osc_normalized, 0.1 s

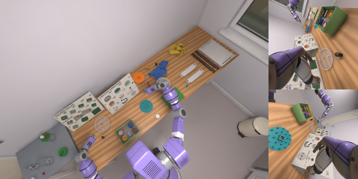R 598 -386 233, 59 -1 -81, 1 100 0, 35, tips 15 12 124, 15 81 125, 6 44 74, -10 40 66. L 570 334 187, 58 10 -81, -18 98 0, 35, tips 15 -13 124, 15 -81 126, 7 -44 74, -10 -40 66. Base. Camera 201 -52 1471, 36 -17 -92, -60 -79 -9

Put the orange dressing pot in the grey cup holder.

[0.000, 0.000, 0.000, 0.000, 0.000, 0.000, 0.26, 0.000, 0.000, 0.000, 0.000, 0.000, 0.000, 0.000, 0.000, 0.000, 0.000, 0.000, 0.000, 0.000, 0.000, 0.000, 0.000, 0.000, 0.000, 0.27, 0.000, 0.000, 0.000, 0.000, 0.000, 0.000, 0.000, 0.000, 0.000, 0.000, 0.000, 0.000, 0.010, -0.025, -0.004]
